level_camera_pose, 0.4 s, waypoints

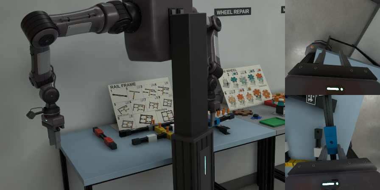R 319 512 1588, 0 100 0, 62 0 -78, 30. L -386 450 1235, 0 100 0, -65 0 76, 44. Base. Camera 602, -1 21 98, 100 6 0
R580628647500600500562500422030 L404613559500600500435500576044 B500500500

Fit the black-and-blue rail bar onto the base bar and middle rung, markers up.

R544624657500600500590500457000
